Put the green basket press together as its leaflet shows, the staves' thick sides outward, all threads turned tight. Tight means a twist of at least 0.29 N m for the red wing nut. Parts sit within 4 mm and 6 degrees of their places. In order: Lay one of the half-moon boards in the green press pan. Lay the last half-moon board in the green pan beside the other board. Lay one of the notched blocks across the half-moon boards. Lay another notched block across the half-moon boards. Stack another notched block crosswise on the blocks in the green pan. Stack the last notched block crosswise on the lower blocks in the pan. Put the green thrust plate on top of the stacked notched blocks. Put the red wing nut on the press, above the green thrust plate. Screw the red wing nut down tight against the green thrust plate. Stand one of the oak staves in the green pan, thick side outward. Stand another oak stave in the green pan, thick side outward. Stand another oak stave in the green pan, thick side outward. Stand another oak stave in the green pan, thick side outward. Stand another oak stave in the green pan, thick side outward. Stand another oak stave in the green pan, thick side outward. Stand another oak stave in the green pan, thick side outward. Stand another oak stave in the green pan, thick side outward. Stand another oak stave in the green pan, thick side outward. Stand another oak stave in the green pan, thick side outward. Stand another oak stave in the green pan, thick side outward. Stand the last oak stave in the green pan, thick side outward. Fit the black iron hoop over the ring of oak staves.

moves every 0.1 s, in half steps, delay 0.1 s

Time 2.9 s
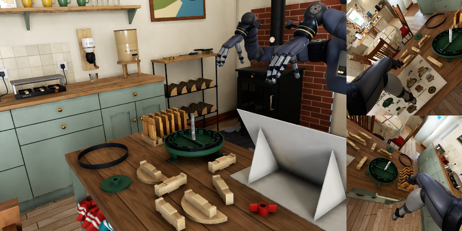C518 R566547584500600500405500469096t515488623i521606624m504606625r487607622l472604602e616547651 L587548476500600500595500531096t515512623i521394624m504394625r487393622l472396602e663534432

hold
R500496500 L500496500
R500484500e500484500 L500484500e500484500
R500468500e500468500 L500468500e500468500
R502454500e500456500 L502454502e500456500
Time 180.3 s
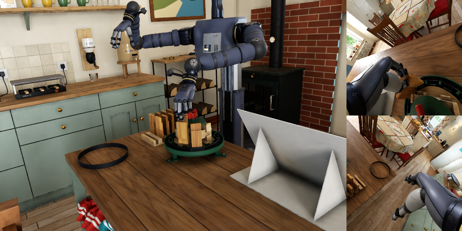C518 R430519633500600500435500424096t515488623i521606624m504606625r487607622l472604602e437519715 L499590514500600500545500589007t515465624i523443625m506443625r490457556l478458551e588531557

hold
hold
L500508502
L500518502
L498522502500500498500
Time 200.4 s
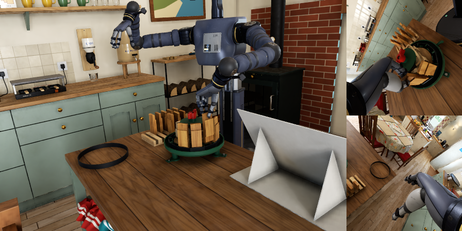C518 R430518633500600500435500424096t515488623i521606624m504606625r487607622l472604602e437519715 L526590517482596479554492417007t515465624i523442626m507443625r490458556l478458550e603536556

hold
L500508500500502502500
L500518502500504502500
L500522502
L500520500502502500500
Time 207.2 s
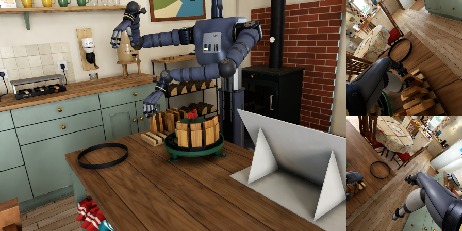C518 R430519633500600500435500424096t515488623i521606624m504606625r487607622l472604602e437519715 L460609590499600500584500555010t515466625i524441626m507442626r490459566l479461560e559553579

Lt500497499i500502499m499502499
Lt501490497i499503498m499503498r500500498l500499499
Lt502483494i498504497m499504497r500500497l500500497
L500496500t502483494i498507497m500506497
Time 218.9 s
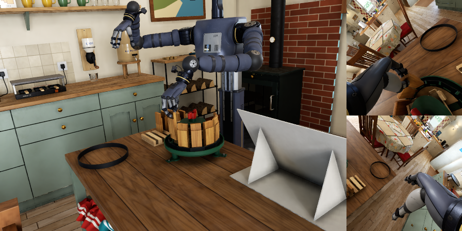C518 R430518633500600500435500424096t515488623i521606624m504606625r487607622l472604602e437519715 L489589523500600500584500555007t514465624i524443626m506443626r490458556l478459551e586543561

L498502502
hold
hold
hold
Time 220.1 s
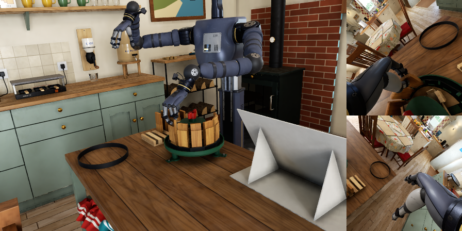C518 R430519633500600500435500424096t515488623i521606624m504606625r487607622l472604602e437519715 L489597524497600500583502556007t514465624i524443626m506443626r490458556l478459551e587548563

hold
L502504502
hold
L500500500
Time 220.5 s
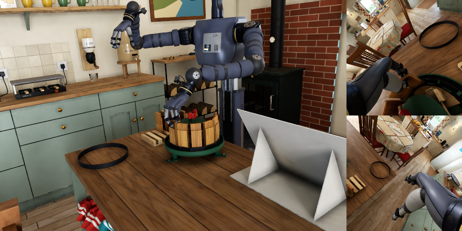C518 R430519633500600500435500424096t515488623i521606624m504606625r487607622l472604602e437519715 L489599524496600499583504556007t514465624i524443626m506443626r490458556l478459551e588549563

Lt501490497i499506498m500506497
Lt500497499i500502499m500502499
L500498500t500501500i500499500m500499500
L500496500t500502500i500497500m500498500
L500496500t500503500i500496500m500496500
Lt500504500i500496500m500496500
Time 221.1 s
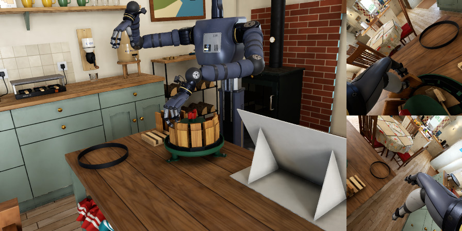C518 R430519633500600500435500424096t515488623i521606624m504606625r487607622l472604602e437519715 L489599524496600499583504556012t514468624i524440626m506440626r490458556l478459551e588549563

L502498500i500495500m500495500r500500503l500500503
Lt501502500r500501503l500501503
Lt501501500r500502507l501502506
Lr500501504l501501503
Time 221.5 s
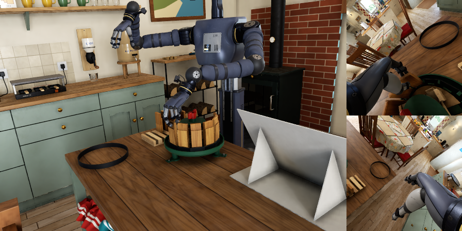C518 R430519633500600500435500424096t515488623i521606624m504606625r487607622l472604602e437519715 L489598524496600499583504556020t515471624i524435626m506435626r490459560l478460554e588549563

L500496500l500500503
L500480502r500500502l500500502
L499464508
L502456534r500500502
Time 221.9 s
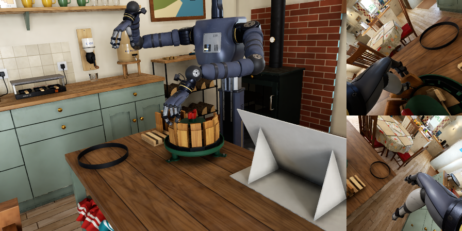C518 R430519633500600500435500424096t515488623i521606624m504606625r487607622l472604602e437519715 L489594525496600499583504556021t515471624i524435626m506435626r490459563l478460558e588547562

L506458564r500500502l501500501
L506470588500500498500
L508486602501500496500e514504499
L507502608r500501501l500501501e509510503
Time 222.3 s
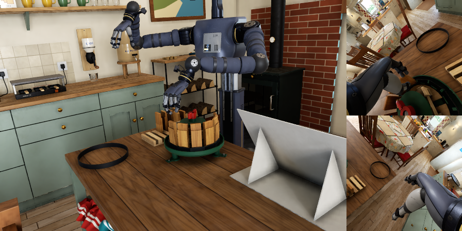C518 R430518633500600500435500424096t515488623i521606624m504606625r487607622l472604602e437519715 L490588542497600499583503556021t515471624i524435626m506435626r490459565l479460559e593548561

L507510608502502498500
L507520608r500500501
L507522606502500498500
L507526606501500496500
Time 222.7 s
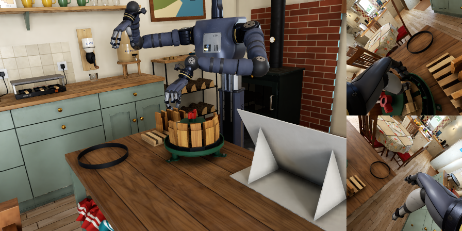C518 R430519633500600500435500424096t515488623i521606624m504606625r487607622l472604602e437519715 L492591565498600500583502555021t515471624i524435626m506435626r490460566l478461560e593553564

L507526606
L506528603
L507528592502500498500e478526522
L504530566
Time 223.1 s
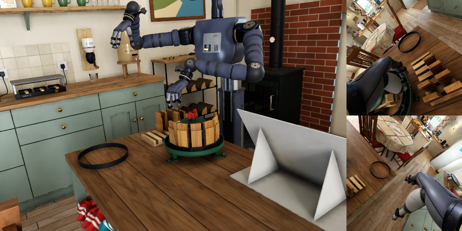C518 R430518633500600500435500424096t515488623i521606624m504606625r487607622l472604602e437519715 L493597587499600500583501555021t515471624i524435626m506435626r490460566l478461560e588560569

L503528538
L503520516
L501510504500502500500
hold
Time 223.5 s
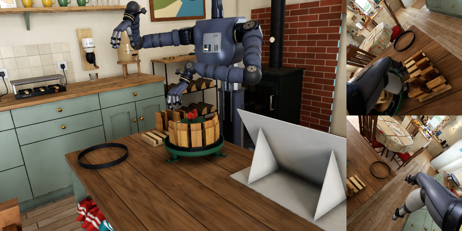C518 R430519633500600500435500424096t515488623i521606624m504606625r487607622l472604602e437519715 L493601592500600500583500555021t515471624i524435626m506435626r490460566l478461560e587562571

hold
hold
L500514500
L500530500
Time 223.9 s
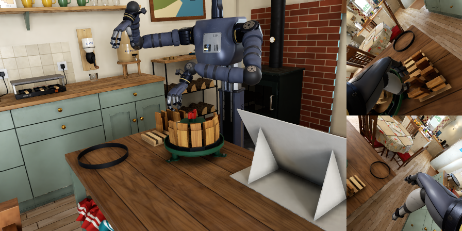C518 R430519633500600500435500424096t515488623i521606624m504606625r487607622l472604602e437519715 L493603592500600500584500555021t515471624i524435626m506435626r490460566l478461560e588563571

L500536500
L500530498
L500518500
hold
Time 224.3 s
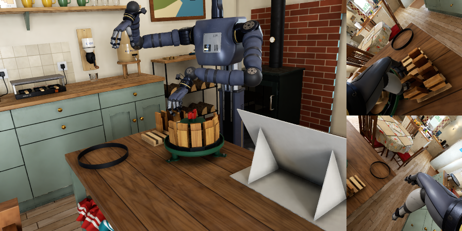C518 R430519633500600500435500424096t515488623i521606624m504606625r487607622l472604602e437519715 L493609592500600500584500555021t515471624i524435626m506435626r490460566l478461560e589565573

L500500500498500500500
hold
hold
L502500502t500496500i500505500m500505500
L502502502t500495500i500506500m500506500
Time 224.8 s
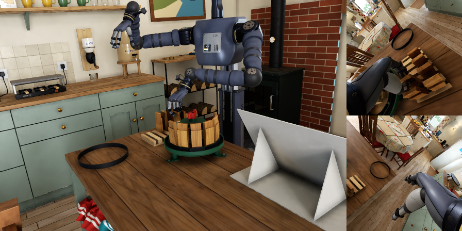C518 R430519633500600500435500424096t515488623i521606624m504606625r487607622l472604602e437519715 L493609592500600499584500555020t515471624i524435626m506435626r490460566l478461560e588565573

L502504502i499506500m500506500
L502504500t500496500i499506500m500506500
Lt500496500i500506500m500506500
Lt500500499i500503499m500502499
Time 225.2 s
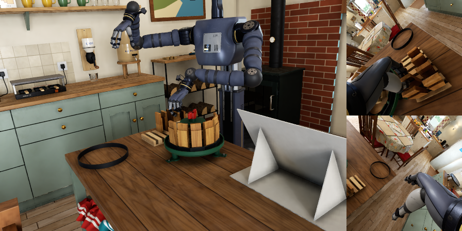C518 R430519633500600500435500424096t515488623i521606624m504606625r487607622l472604602e437519715 L493610592500600499584501555009t515467625i524442626m506442626r490460566l478461560e589565573

Lt501493498i499503498m500502498r500500499l501500499
Lt501487496i499504498m500504497r500500497l501500497
L500496500t502483495i499506498m499506497
L500474500t501485495r500500497l501500497
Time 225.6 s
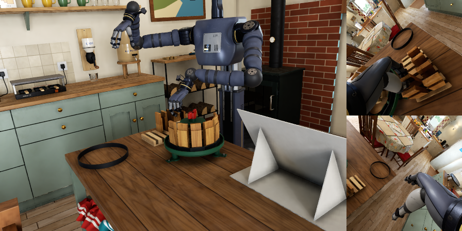C518 R430519633500600500435500424096t515488623i521606624m504606625r487607622l472604602e437519715 L493610592500600499584500555008t515466624i524443626m507443625r490460564l479461558e589565573

L500446500i498508497m499508497r500500497l501499497e491476485
L500418500e486466478
L505404495r500500497l500500498e486462476
L522408478r500500497l500500498e509460472
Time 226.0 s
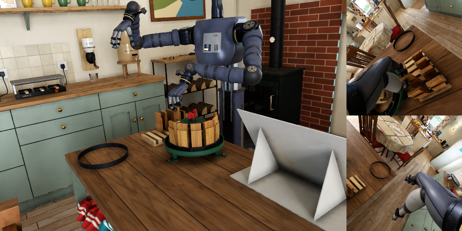C518 R430519633500600500435500424096t515488623i521606624m504606625r487607622l472604602e437519715 L494597592499600499584501555007t515465624i524443625m506443626r490460561l479460555e587559569

L543424458e539460467
L562444438r500499497l500499498
L572462428
L577478423
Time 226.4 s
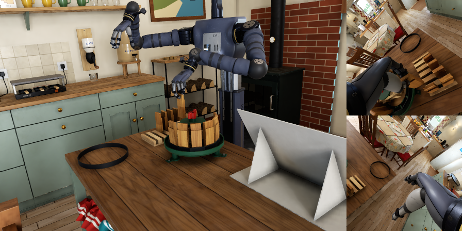C518 R430519633500600500435500424096t515488623i521606624m504606625r487607622l472604602e437519715 L504582582500600499584501555007t515466624i523443625m506443626r490459558l479460552e600552562

L577492423502500500500
L577506423r500499499l500499499
L576516423e604466501
L574524426
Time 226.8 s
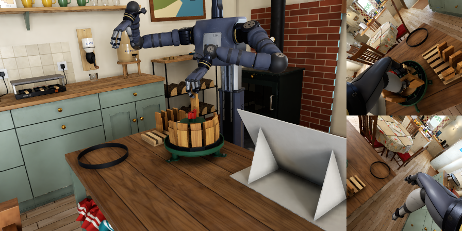C518 R430519633500600500435500424096t515488623i521606624m504606625r487607622l472604602e437519715 L521581565500600500584500555007t515466624i523443625m506443626r490459557l478459551e622546562

L569528433r499498499l500499500
L549532455
L524532475
L506522491
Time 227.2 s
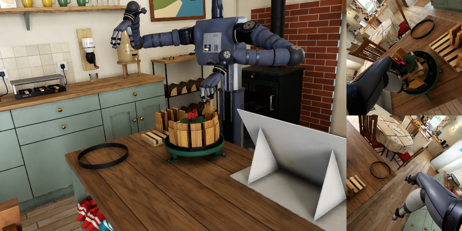C518 R430518633500600500435500424096t515488623i521606624m504606625r487607622l472604602e437519715 L533588553500600500584500555007t515466624i523443625m506443626r490457556l478458551e635542564

L502510498
hold
hold
hold
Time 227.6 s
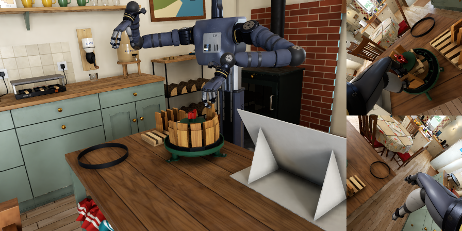C518 R430519633500600500435500424096t515488623i521606624m504606625r487607622l472604602e437519715 L534590553500600500584500555007t515466624i523443625m506443626r490457556l478458551e635542565

L498508500498502500500
L496518501496504499500
L496522501
L498520500
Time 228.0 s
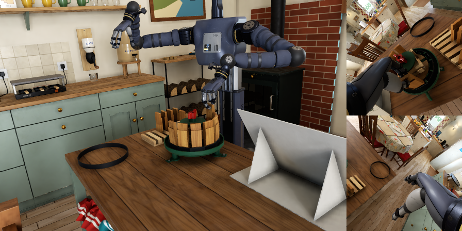C518 R430519633500600500435500424096t515488623i521606624m504606625r487607622l472604602e437519715 L533592553500600498585501553007t515466624i523443625m506443626r490457556l478458551e635544565

L500522502
L503524504500500502500
L504524501498500502500
L504522501498500502500
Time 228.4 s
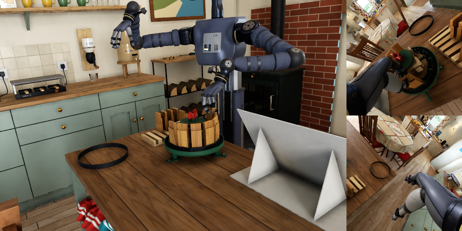C518 R430519633500600500435500424096t515488623i521606624m504606625r487607622l472604602e437519715 L533597553500600498585501553007t515466624i523443625m506443626r490457556l478458551e635546566

L502514502
hold
hold
L500500500t501493498i499504499m500504498
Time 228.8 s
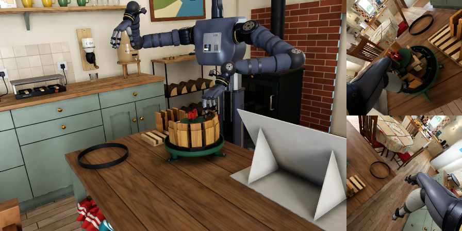C518 R430519633500600500435500424096t515488623i521606624m504606625r487607622l472604602e437519715 L534599553499600498585502553008t515466624i523443626m506443626r490457556l478458551e636546566

Lt501500500i500501500m500501500
L500498500t500501500i500498500m500498500
L500496500t500502500i500497500m500497500
Lt500503500i500496500m500496500
Lt500505500i500494500m500493500r500501502l500501501
Lt500503500r501504503l501502505
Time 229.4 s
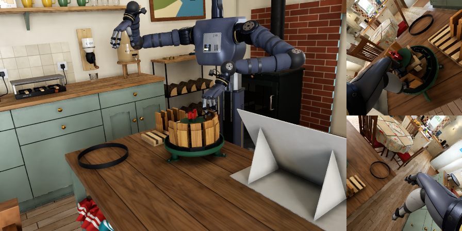C518 R430519633500600500435500424096t515488623i521606624m504606625r487607622l472604602e437519715 L534599553499600498585502553014t515469624i523440626m506440626r490457556l478458551e636546566

Lt500501500r500501505l500501503
L500496500r500501503l501502505
L500482500r500499505l501501504
L495464507
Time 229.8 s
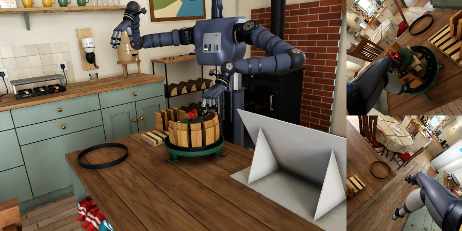C518 R430519633500600500435500424096t515488623i521606624m504606625r487607622l472604602e437519715 L534598553499600498585502553021t515471624i523435626m506435626r490459561l478460556e636545566

L481460528r500499503
L463466552r500500502l500500502
L450472570e437522489
L442476582502498500500e421526490
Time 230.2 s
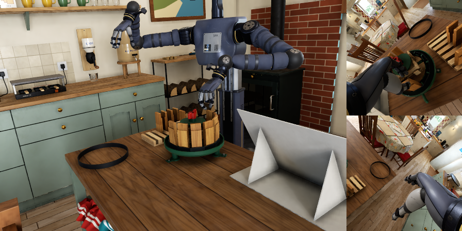C518 R430518633500600500435500424096t515488623i521606624m504606625r487607622l472604602e437519715 L528590560499600498585502553021t515471624i523435626m506435626r490459565l479461559e628548564

L438488586r500501501
L439500588502498498500
L440518586
L440530584
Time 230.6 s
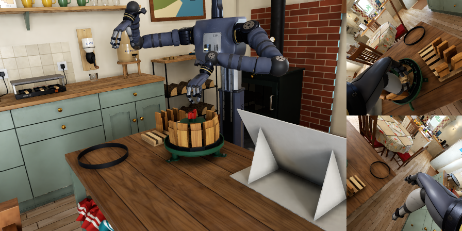C518 R430518633500600500435500424096t515488623i521606624m504606625r487607622l472604602e437519715 L515589579499600499584501555021t515471624i523435626m506435626r490460566l479461560e608556565

L443540579502500500500e420540529
L448544572e430536531
L465542551e454530529
L483536530e479522520
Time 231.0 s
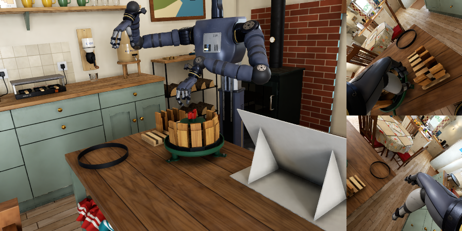C518 R430519633500600500435500424096t515488623i521606624m504606625r487607622l472604602e437519715 L503598595500600500584500555021t515471624i523435626m506435626r490460566l479461560e594564571

L494522511
hold
L500502498
hold
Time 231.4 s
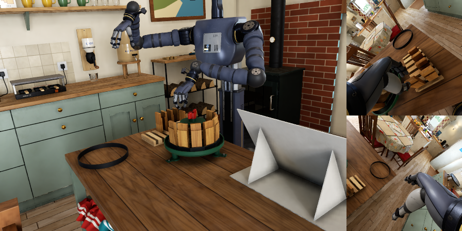C518 R430518633500600500435500424096t515488623i521606624m504606625r487607622l472604602e437519715 L501601597500600500584500555021t515471624i523435626m506435626r490460566l479461560e593566572

hold
hold
L502516502500498500500
L502532502
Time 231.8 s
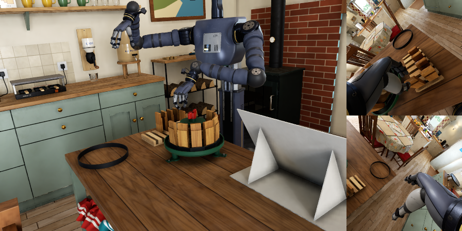C518 R430518633500600500435500424096t515488623i521606624m504606625r487607622l472604602e437519715 L501603597500600500583500555021t515471624i523435626m506435626r490460566l479461560e593566573

L502536500500498500500
L500528500
L500518500
hold
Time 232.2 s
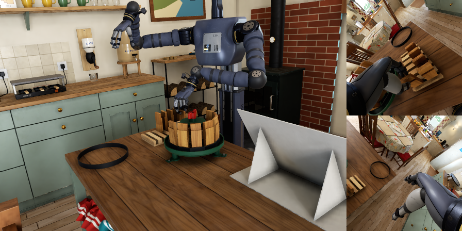C518 R430519633500600500435500424096t515488623i521606624m504606625r487607622l472604602e437519715 L501609597500600500583500556021t515471624i523435626m506435626r490460566l479461560e594568574

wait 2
L500500500t500495500i500506500m500506500
L500502500
L500504500t500495500i500506500m500506500
Lt500495500i500506499m500506499
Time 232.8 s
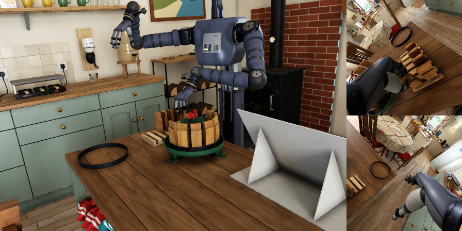C518 R430519633500600500435500424096t515488623i521606624m504606625r487607622l472604602e437519715 L501609597500600500583500556012t515467624i524440626m506440626r490460566l479461560e595569574

Lt500495500i500506500m500506500
Lt500498499i500502499m500502499
Lt501492497i499503498m500502498r500500499l500500499
Lt501486495i499505497m500504497r500500497l501500497
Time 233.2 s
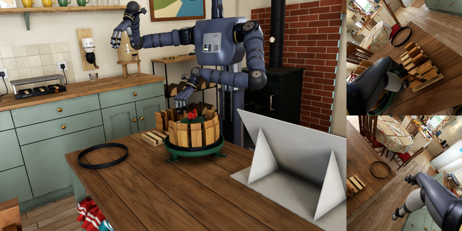C518 R430518633500600500435500424096t515488623i521606624m504606625r487607622l472604602e437519715 L501609597500600500583500556009t515467625i524443626m506443626r490460566l479461560e595569574

L500498500t502484495i499507498m500506497
L500480500m500507497r500500497
L502460498r500500497l501500497
L508452488500496500500
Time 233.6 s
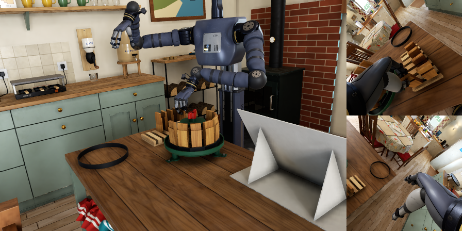C518 R430519633500600500435500424096t515488623i521606624m504606625r487607622l472604602e437519715 L501607597500600500583500556007t515465624i524443626m507442625r490460563l479461557e594568574

L516454475500488500500i498507497r500500497e505478481
L530458452500480500500r500500497l500500498
L540462432500472500500
L549466422502468500500r500499498l500500498
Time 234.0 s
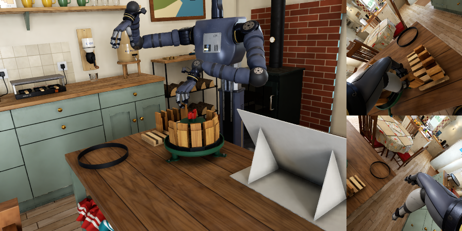C518 R429519633500600500435500424096t515488623i521606624m504606625r487607622l472604602e437519715 L506598589500600500576501564007t515465624i524443625m507443625r490460559l479461554e598563570

L549466422502468500500
L549466420500468498500
L547468422498468498500r499499499l500499499e538472483
L542474429498470500500e534474486
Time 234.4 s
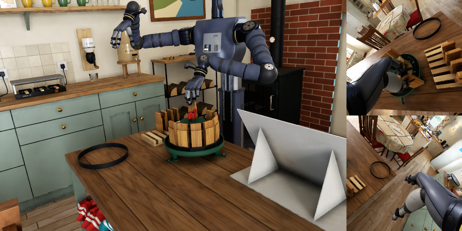C518 R430518633500600500435500424096t515488623i521606624m504606625r487607622l472604602e437519715 L517590572500600500559500581007t515465624i524443625m507443625r491459558l479461552e608558566

L534482441500474500500
L523498461500484500500r500499499l500499499
L511510482500492500500
L503514495
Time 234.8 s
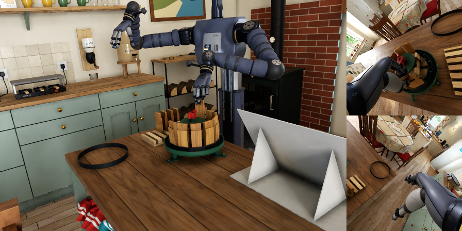C518 R430519633500600500435500424096t515488623i521606624m504606625r487607622l472604602e437519715 L523588562499600500545500589007t515465624i524443625m507443625r490458557l478459551e613557565

hold
hold
hold
L500510500500498498500
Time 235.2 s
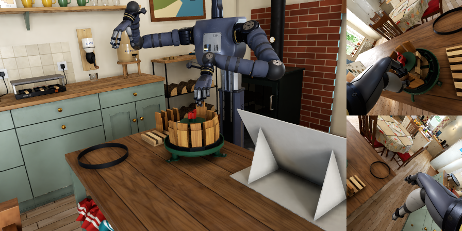C518 R430519633500600500435500424096t515488623i521606624m504606625r487607622l472604602e437519715 L523589562499600500545500589007t515465624i524443625m507443625r490458556l478459551e613557565

L500520500
L500524500500498500500
L500520500
L500522502498500500500
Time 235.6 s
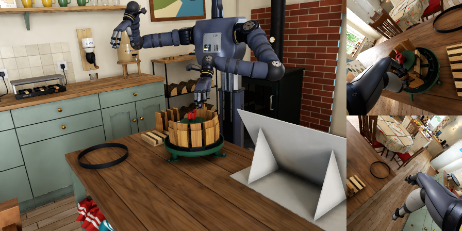C518 R430519633500600500435500424096t515488623i521606624m504606625r487607622l472604602e437519715 L523593561500600500543500590007t515465624i524443625m507443625r490458556l478459551e613559567

L500524502498500500500
L502524502
L503522504498500502500
L500514502
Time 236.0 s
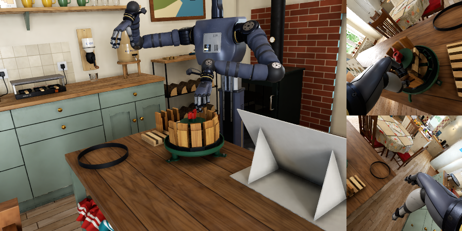C518 R430519633500600500435500424096t515488623i521606624m504606625r487607622l472604602e437519715 L524599562500600499543501590007t515465624i524443625m507443625r490458556l478459551e614561568

hold
hold
hold
L500502500t502489497i499505498m499505498r500499500
L500500500t501496499i500502499m500502499
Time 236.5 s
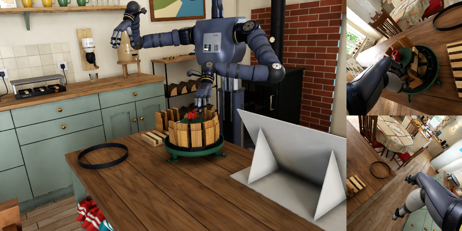C518 R430519633500600500435500424096t515488623i521606624m504606625r487607622l472604602e437519715 L523599562499600498544502590007t515465624i524443625m506443625r490457556l478459551e614561568

L502498500t500501500i500499500m500499500r500501500
L500498500t500502500i500498500m500498500r500501500
L500498500t500503500i500497500m500497500
Lt500504500i500496500m500496500
Lt500504500i500495500m500495500r500500503l500500503
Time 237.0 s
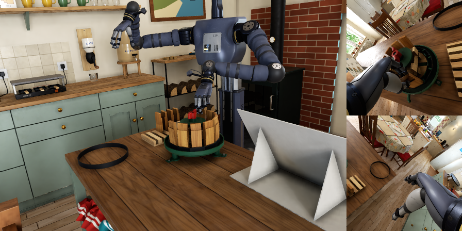C518 R430519633500600500435500424096t515488623i521606624m504606625r487607622l472604602e437519715 L524599562499600499544502590014t515469624i524439625m507439625r490458556l478459551e614561568

Lr500501504l500501503
Lt500501500r500501507l501502506
L500496500l500501503
L500482500r500501504l500500503
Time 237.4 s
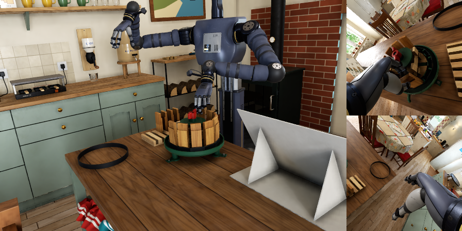C518 R430518633500600500435500424096t515488623i521606624m504606625r487607622l472604602e437519715 L524599562499600499544502590020t515471624i524436625m507435625r490459563l479461556e614561568

L494466503500502500500r500500502l500500502
L475464517500508500500r500500502l501501503e468488490
L449470532500514498500l501500502e444494494
L429474543502518498500e425500499
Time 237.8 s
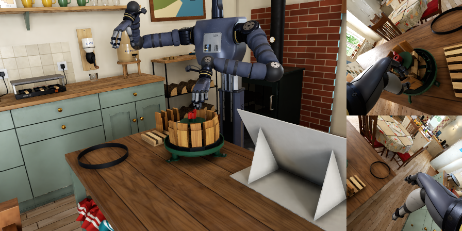C518 R430518633500600500435500424096t515488623i521606624m504606625r487607622l472604602e437519715 L518592565499600498548502587021t515471624i524436625m507435625r490460566l479461559e608559566

L416476552502522500500e416500505
L410480555500524500500
L410488555500526500500
L412502555500526500500
